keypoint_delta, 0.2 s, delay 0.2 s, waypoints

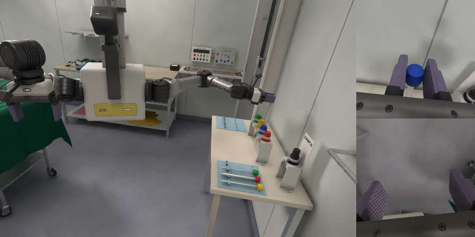R -395 280 549, 0 100 0, -98 0 -19, 94. L 514 328 1012, 98 9 -15, -15 -1 -99, 26. Base. Camera 1464, 3 43 90, 100 -7 0

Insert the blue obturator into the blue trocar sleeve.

R500500500 L500574500504500525496500475 B499500500
